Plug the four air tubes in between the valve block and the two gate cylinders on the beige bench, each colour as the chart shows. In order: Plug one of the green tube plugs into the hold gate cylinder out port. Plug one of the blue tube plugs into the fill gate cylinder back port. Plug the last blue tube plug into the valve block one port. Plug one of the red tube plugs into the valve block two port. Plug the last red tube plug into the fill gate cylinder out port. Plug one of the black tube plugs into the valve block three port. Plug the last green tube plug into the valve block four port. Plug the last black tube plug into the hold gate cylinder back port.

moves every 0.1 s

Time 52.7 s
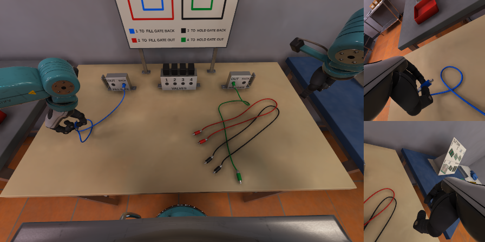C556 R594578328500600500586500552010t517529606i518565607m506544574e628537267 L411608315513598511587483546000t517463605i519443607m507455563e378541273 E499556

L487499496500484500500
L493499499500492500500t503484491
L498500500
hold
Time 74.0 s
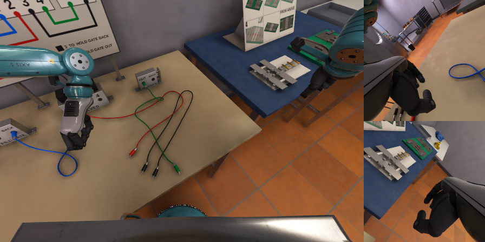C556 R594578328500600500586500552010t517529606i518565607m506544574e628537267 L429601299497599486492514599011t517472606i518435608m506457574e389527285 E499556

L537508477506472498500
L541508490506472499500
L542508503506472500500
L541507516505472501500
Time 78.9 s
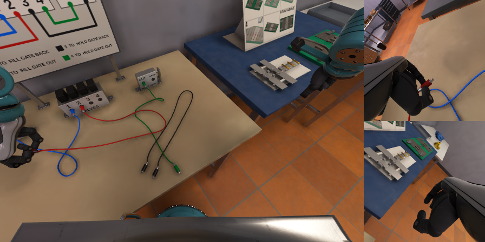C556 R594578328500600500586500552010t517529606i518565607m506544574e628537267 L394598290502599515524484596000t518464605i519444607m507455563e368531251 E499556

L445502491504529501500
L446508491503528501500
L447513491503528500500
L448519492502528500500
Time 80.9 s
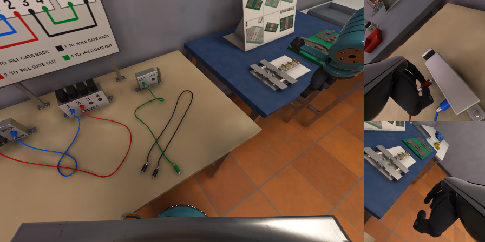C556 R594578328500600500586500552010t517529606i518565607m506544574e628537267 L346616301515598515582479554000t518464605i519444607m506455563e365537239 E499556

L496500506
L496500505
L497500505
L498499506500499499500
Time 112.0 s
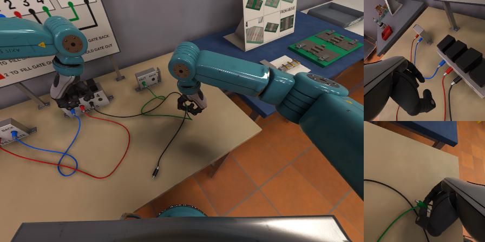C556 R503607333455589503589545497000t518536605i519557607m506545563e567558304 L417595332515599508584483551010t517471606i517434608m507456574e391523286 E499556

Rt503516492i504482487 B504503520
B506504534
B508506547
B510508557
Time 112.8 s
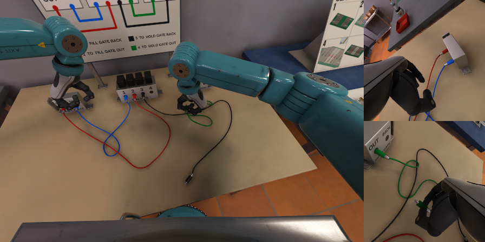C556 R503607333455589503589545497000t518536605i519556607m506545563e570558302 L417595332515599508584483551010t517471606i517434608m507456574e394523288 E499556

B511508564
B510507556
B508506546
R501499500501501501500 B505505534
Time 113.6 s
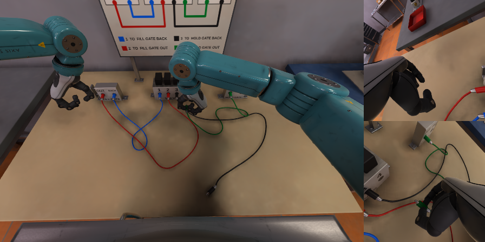C556 R503607333454589504589546497000t518536605i519556607m506545563e567558304 L417595332515599508584483551010t517471606i517434608m507456574e391523286 E499556

hold
hold
hold
R500503508
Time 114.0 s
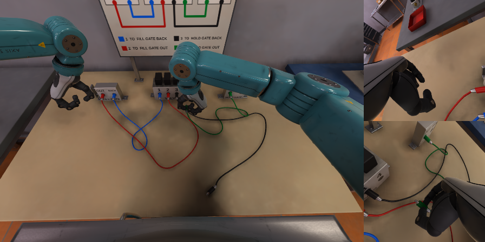C556 R503607334454589504589546497000t518536605i519556607m506545563e568558304 L417595332515599508584483551010t517471606i517434608m507456574e391523286 E499556

R499506517
R498511527501499500500
R498514533501498500500
R499514532
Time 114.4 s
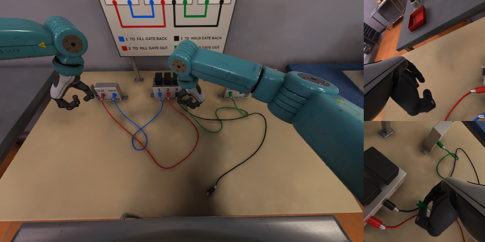C556 R503612345454589503589546498000t518536605i519556607m506545563e563558304 L417595332515599508584483551010t517471606i517434608m507456574e391523286 E499556

R499512527
R499508520
R500504515
R500501510
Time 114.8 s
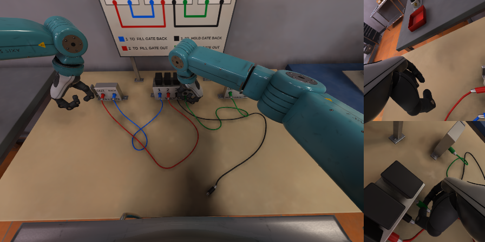C556 R503615354454589503589546499000t518536605i519556607m506545563e556557305 L417595332515599508584483551010t517471606i517434608m507456574e391523286 E499556

R500500507
R500500506
R500500506
R499500506500502500500
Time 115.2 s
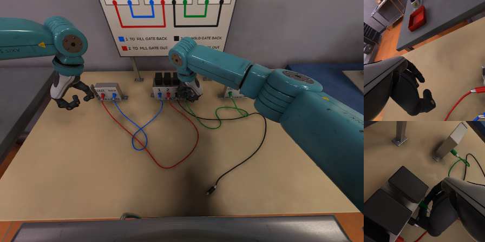C556 R502615356454589504589546498000t518536605i519556607m506545563e554556305 L417595332515599508584483551010t517471606i517434608m507456574e391523286 E499556

R499499507499503500500
R499498508498504500500e489492501
R500498508498504500500e489490501
R500499509499503500500e490491501
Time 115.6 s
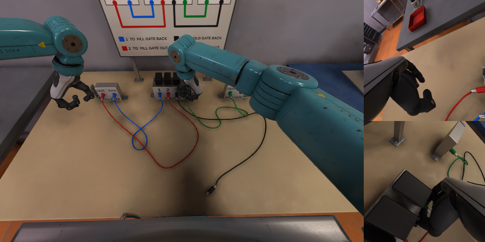C556 R502615357454589503589546492000t517536605i519556607m506545563e551554305 L417595332515599508584483551010t517471606i517434608m507456574e391523287 E499556

R500499509e491493501
R500499509t504518489i504483488
R500499507
R500499503502498500500
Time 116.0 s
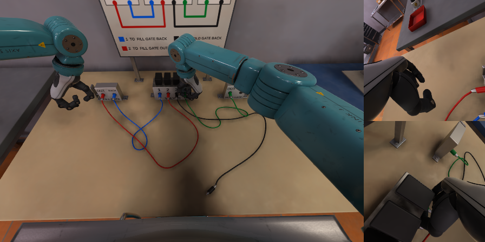C556 R502615359455589504589546492000t515537605i519557607m506545563e549553305 L417595332515599508584483551010t517471606i517434608m507456574e391523287 E499556

R500500499503496500500
R500501499502496500500
hold
hold
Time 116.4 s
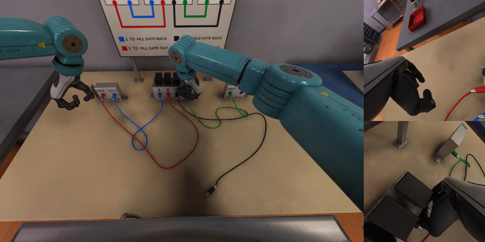C556 R503615358455589504589546496000t517537605i519557607m506545563e552553305 L417595332515599508584483551010t517471606i517434608m507456574e391523286 E499556

R499500498
R499500497
R499500497
hold
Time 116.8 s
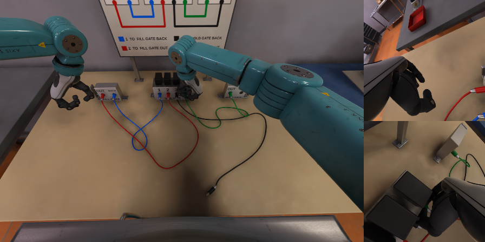C556 R502615357454589504589546497000t517537605i519557607m506545563e553554305 L417595332515599508584483551010t517471606i517434608m507456574e391523286 E499556

hold
R500500500500500500500
hold
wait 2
R500500498t501511495i502489494
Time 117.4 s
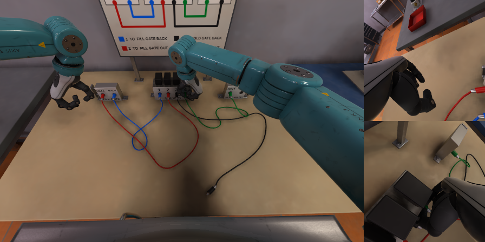C556 R503615357454589504589546497000t517537605i519557607m506545563e552554305 L417595332515599508584483551010t517471606i517434608m507456574e391523286 E499556

R500500497t500502499i500498499 L500500500501500500500
Rt500499500i500501500
Rt500499500i500501500 L502500498500499500500
Rt500498499i500502499 L510501494500495500500
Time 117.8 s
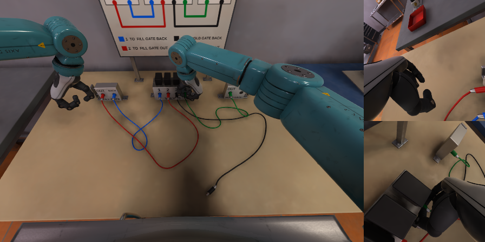C556 R503615357454589504589546497001t518535606i518559608m506545563e553554305 L417595332515598509584483552010t517471606i517434608m507456574e391523286 E499556

R500500498t500497501 L522502489499491500500
R502493497t499493501i499506499m500499503 L536503482499486500500
R503485495i499507500m500499507 L546504477499481501500
R503477489500498500500t500497500m500498508 L551505474499479501500
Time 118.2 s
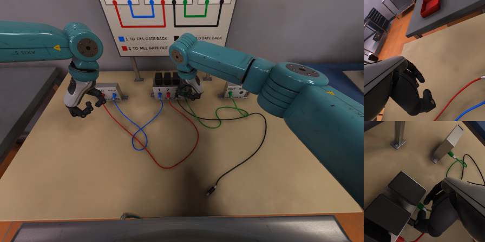C556 R503612356455589505589546497009t517529606i518563607m506544566e555553306 L431596325512599511572484567010t517471606i517434608m507456574e396524290 E499556

R503471482499497499500i500502501m500499507 L551505474498479501500e524502516
R507466474499494498500m500500505 L551505474498478501500e526502516
R514465469500492497500e530478503 L552505475498478501500
R529470472499491495500i500499500m500501502e538470501 L552505474497478501500
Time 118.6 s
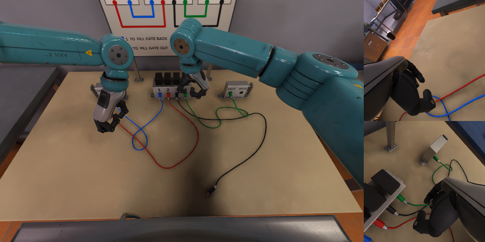C556 R506598345457590501590543504011t517529606i518566608m506543573e566547307 L452599314506599512548487587010t517471606i517434608m507456574e407525297 E499556

R543477480499491493500e540464498 L552505474497479500500
R551483486499491492500e542466493 L552505475497479500500
R554486489500491491500e539468490 L552505475496478500500
R554489490500491490500e537473487 L552505475496478500500
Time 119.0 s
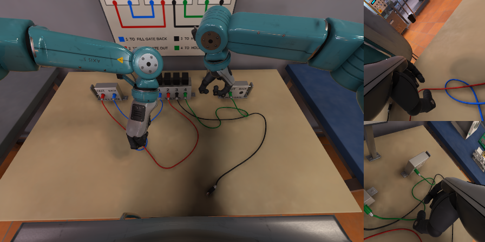C556 R527591338467594497593533516010t518529606i518565608m506544574e583533304 L474601303501600509518491598010t517471606i517434608m507456574e419528302 E499556

R554489491500491489500e533473485 L551505475497478500500
R554489492501491489500e534479482 L551505475497478499500
R554489491502491489500e535484479 L551505475497478498500
R554490491502491490500 L552505475497478498500
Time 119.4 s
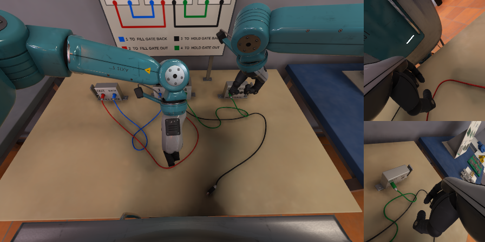C556 R551586334483598496594518529010t518529606i518565608m506544574e599524296 L495603292499600504487496599010t517471606i517434608m507456574e431532305 E499556

R553490491502491490500 L552505475497479499500
R553490491502492491500 L551506475498479499500
R554489491502492492500 L550508475499478498500
R554489491502491494500 L547514474499478498500e527509499
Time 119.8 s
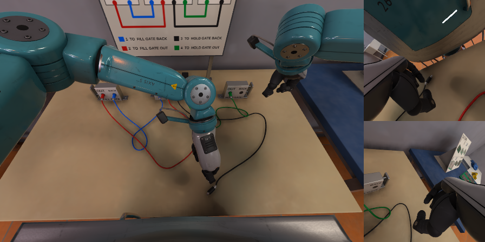C556 R574582331496600498591505542010t518529606i518565608m506544574e615523283 L517606281498600501457499590010t517471606i517434608m507456574e444534305 E499556

R552490491502491496500 L541520474499479498500e523520498
R543492493502493497500 L524524480500485499500e511526498
R531495495501495498500 L507524488500492499500e500525498
R516497498 L499516495e496516499
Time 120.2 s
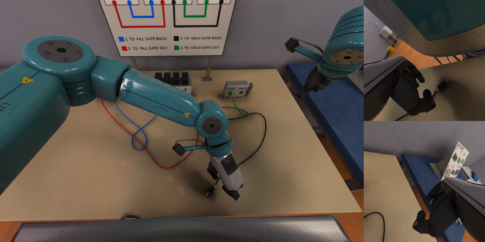C556 R593578328500600500586500551010t518529606i518565608m506544574e627525267 L528615272499600499438500578010t517471606i517434608m507456574e450543305 E499556

hold
R500500500
hold
hold
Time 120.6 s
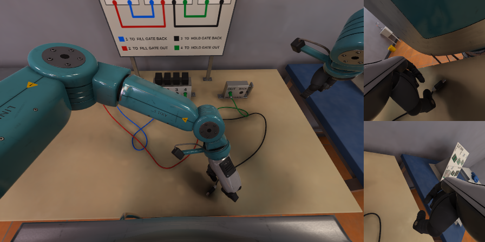C556 R594578327500600500586500552010t518529606i518565608m506544574e627525266 L528616272500600499438500578010t517471606i517434608m507456574e449544304 E499556

R500500500
L500500501
L500501501
hold
hold
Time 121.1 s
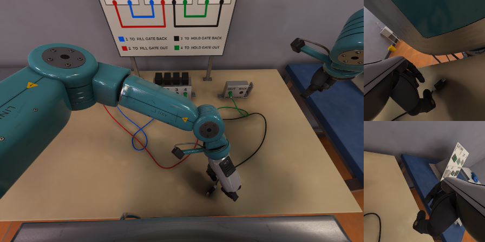C556 R594578327500600500586500552010t518529606i518565608m506544574e627525266 L528616272500600500438500578010t517471606i517434608m507456574e449544304 E499556

hold
L499499501500494500500e494503500
L499499502500487500500e488503501
L497500503501480499500
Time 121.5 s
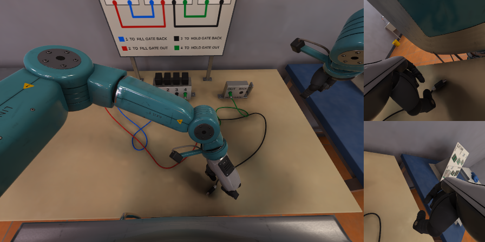C556 R594578327500600500586500552010t518529606i518565608m506544574e628525266 L527616273500600500428500570010t517471606i517434608m507456574e447545304 E499556

L497500504501475499500
L496499504500479500500e491482502
L496499503500485500500e490493501
Le493501500
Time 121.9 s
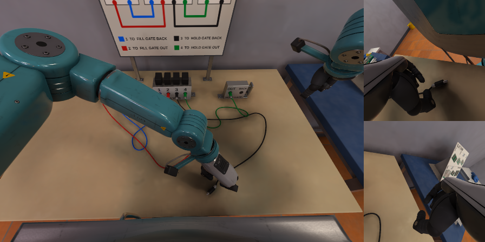C556 R594578327500600500586500552010t518529606i518565608m506544574e627525266 L526616275500600501412500548010t517471606i517434608m507456574e442539305 E499556

hold
hold
hold
L499502499500503500500
L498504496500507500500
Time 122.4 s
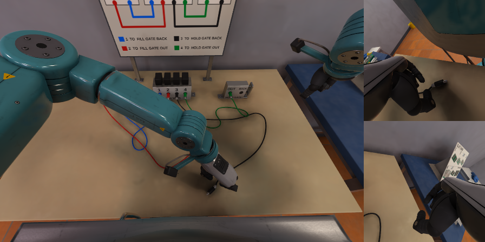C556 R594578327500600500586500552010t518529606i518565608m506544574e627525266 L525616274500600501413500549010t517471606i517434608m507456574e442540305 E499556

L498506493500513500500
L497507491499517500500
L497508491499518500500
L498509492500517500500
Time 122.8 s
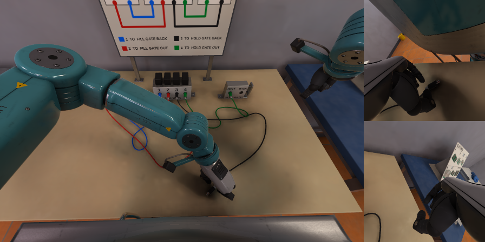C556 R594578327500600500586500552010t518529606i518565608m506544574e627525266 L524619271500600500425500567010t517471606i517434608m507456574e443546305 E499556

L499510495500513500500
L499510498500507501500
L499509499
L500507500500501500500
